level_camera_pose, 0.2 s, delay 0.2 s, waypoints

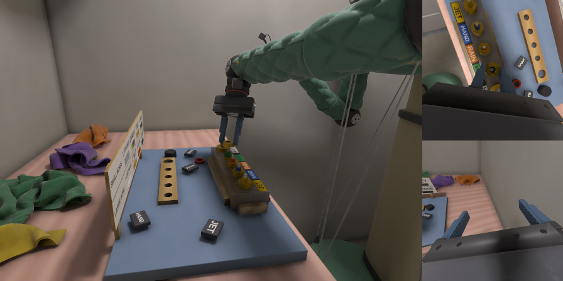R 115 23 1061, -91 37 18, 5 -34 94, 110. L 52 203 630, -17 88 -44, -94 0 35, 29. Camera 322, 0 31 95, 100 -1 0
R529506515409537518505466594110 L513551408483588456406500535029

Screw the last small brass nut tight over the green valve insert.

L513557408483588456406500535023
